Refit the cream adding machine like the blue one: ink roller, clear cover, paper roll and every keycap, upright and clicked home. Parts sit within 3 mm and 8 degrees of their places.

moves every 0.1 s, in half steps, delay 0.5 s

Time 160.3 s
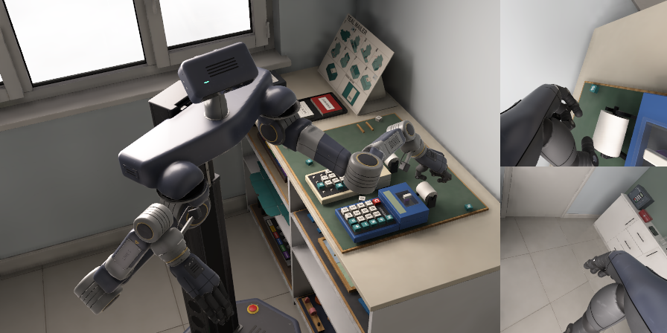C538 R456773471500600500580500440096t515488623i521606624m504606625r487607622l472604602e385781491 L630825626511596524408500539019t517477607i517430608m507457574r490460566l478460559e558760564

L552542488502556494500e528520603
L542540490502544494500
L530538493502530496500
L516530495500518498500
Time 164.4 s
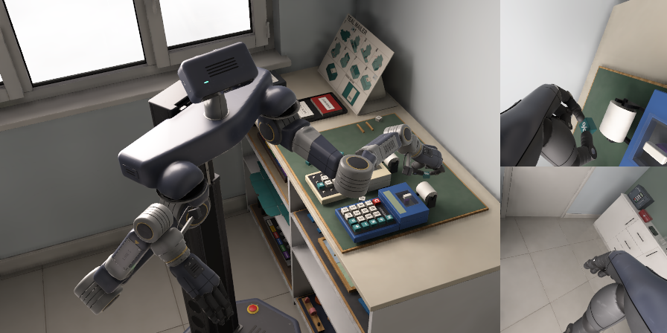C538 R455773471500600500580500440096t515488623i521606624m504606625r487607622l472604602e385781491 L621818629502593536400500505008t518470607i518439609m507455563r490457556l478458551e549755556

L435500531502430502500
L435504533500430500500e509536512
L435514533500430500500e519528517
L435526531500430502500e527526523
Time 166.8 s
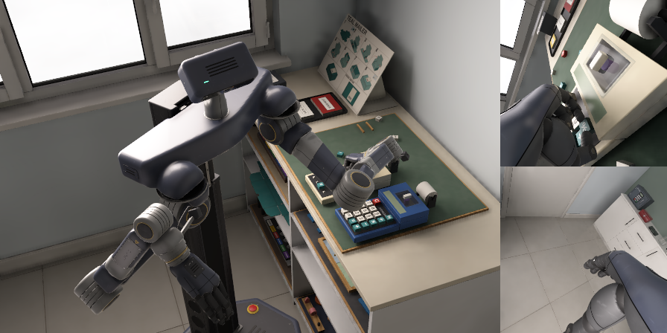C538 R456773471500600500580500440096t515488623i521606624m504606625r487607622l472604602e385781491 L566838649464593489529500404008t518470607i518439609m507455563r490457556l478458551e552775563

hold
hold
L498496500
L498492500
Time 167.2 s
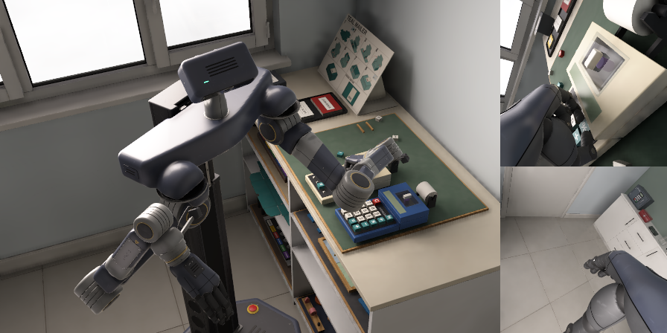C538 R456773471500600500580500440096t515488623i521606624m504606625r487607622l472604602e385781491 L566840649464593489528499404008t518470607i518439609m507455563r490457556l478458551e552775564

L498482502
L498474502500498500500
L500474502500490500500e512484503
L500476504500478500500e525478513
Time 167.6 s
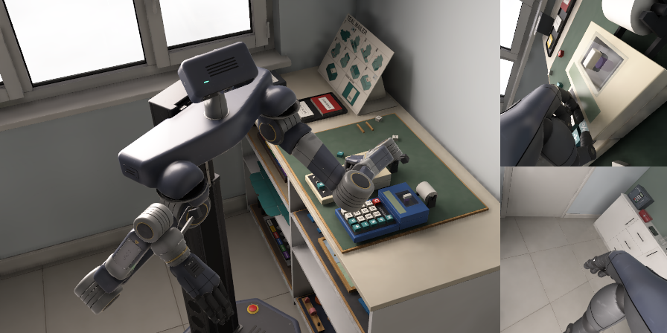C538 R456773471500600500580500440096t515488623i521606624m504606625r487607622l472604602e385781491 L567841649464593489528499404008t517470607i518439609m507455563r490457556l478458551e552776564

L500484506500458500500e537482530
L500490506500440500500e550486552
L498494506500428502500e557484566
L498496506498422500500
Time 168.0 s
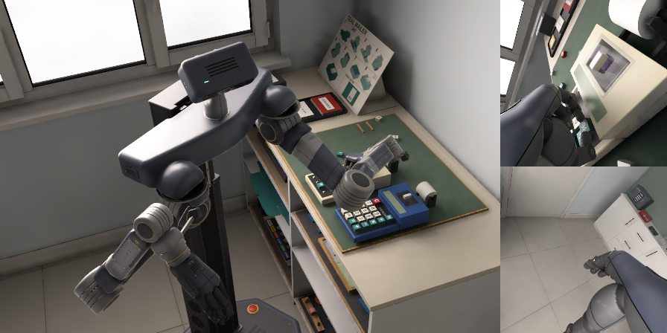C538 R456773471500600500580500440096t515488623i521606624m504606625r487607622l472604602e385781491 L566838649464593489528499404008t517470607i518439609m507455563r490457556l478458551e552774563

L498498506500418500500
L498500504500418500500e546480582
L496500504498418500500
L496500502498418500500e535456579
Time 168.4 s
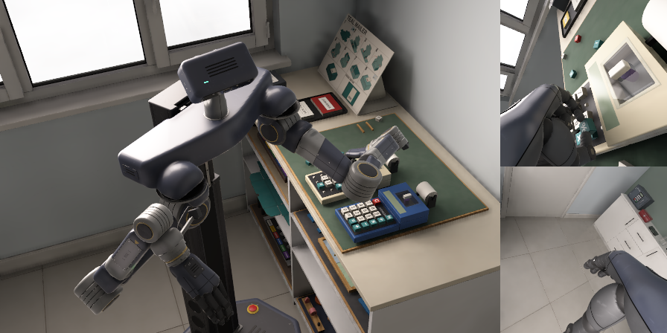C538 R456773470500600500580500440096t515488623i521606624m504606625r487607622l472604602e385781491 L567833649469593479555500417008t517470607i518439609m507455563r490457556l478458551e560771570

L496500502500418500500e534432583
L496498502500418500500e526426583
L494498500500418500500e515440577
L496498498500418500500
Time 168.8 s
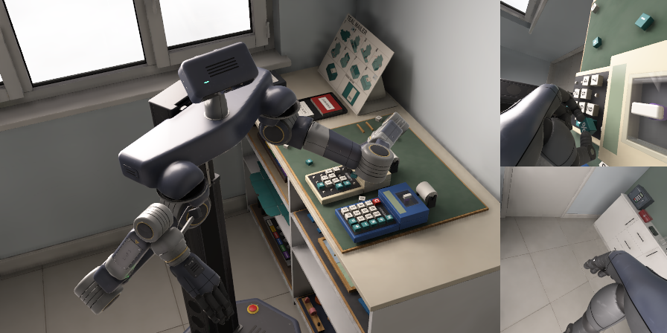C538 R456773471500600500580500440096t515488623i521606624m504606625r487607622l472604602e385781490 L567833649486593465593500463008t517470607i518439609m507455563r490457556l478458551e571767586

L496500498500418500500e504480548
L498500498500418500500
L498500498500418500500e499476534
L498502496500418500500
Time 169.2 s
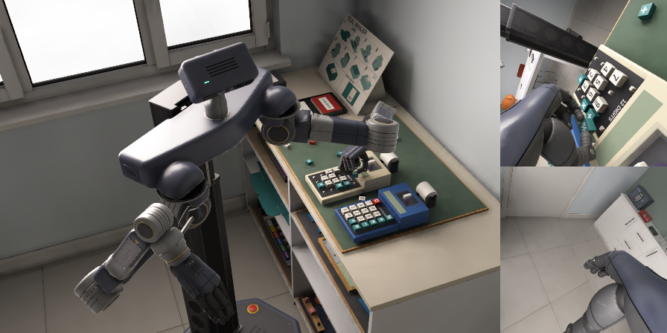C538 R456773471500600500580500440096t515488623i521606624m504606625r487607622l472604602e385781490 L568833649509593463597500525008t517470607i518439609m507455563r490457556l478458551e577755604

L500502496500418500500e497474524
L500506496500418500500
L500508496500424500500
L500510498500434500500
